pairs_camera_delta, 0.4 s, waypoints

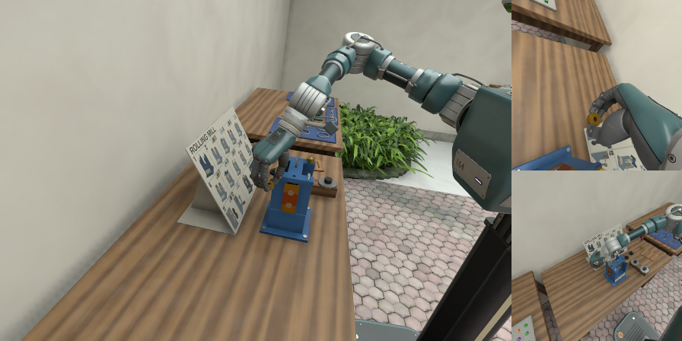R 35 33 723, -7 85 52, -81 25 -53, 18, tips 15 29 124, 24 62 125, 6 63 125, -10 43 56, -22 42 51. Base. Camera 1362, 8 -87 -49

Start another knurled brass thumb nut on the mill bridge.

position x=+85 y=-51 z=+24 rotation rx=+0.6 ry=-8.3 rz=-5.9 grip=-15 thumb thumb_x=+2 thumb_y=+16 thumb_z=-5 index index_x=-2 index_y=-8 index_z=-2 middle middle_x=+0 middle_y=-7 middle_z=-3 ring ring_x=+0 ring_y=+0 ring_z=+0 little little_x=+0 little_y=+0 little_z=+0 | base forward=+0 left=+0 turn_left=+0.0
